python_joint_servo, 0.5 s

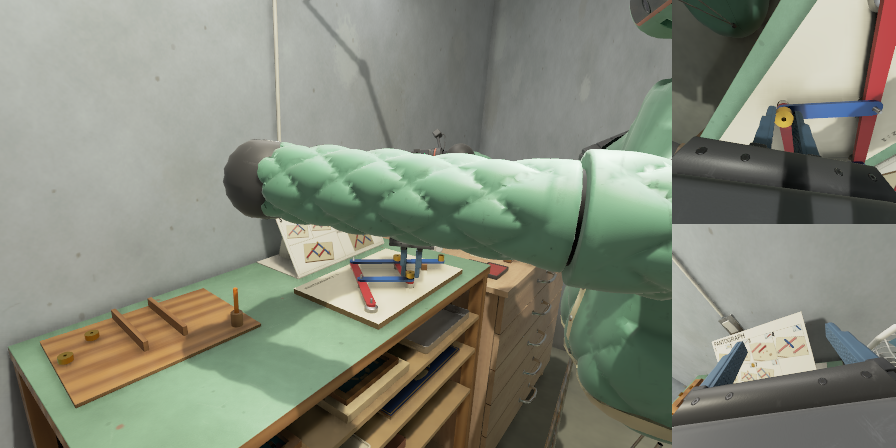R joints -28 57 47 127 49 -34 -146, 623 -668 1183, 100 -3 -7, -5 -97 -23, 110. L joints 92 -3 -101 107 -92 79 -154, 484 -298 940, 0 0 -100, 99 11 0, 23. Torso joints 687. Camera 308 676 1345, 35 -89 -28, -93 -37 0
right.servo_j([-0.485, 0.987, 0.817, 2.211, 0.852, -0.596, -2.542])
right.gripper.move(0.110)
left.servo_j([1.607, -0.044, -1.760, 1.875, -1.605, 1.373, -2.685])
left.gripper.move(0.023)
torso.move(0.687)

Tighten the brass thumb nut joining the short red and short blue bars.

left.servo_j([1.602, -0.043, -1.758, 1.874, -1.607, 1.378, -2.396])
left.gripper.move(0.038)
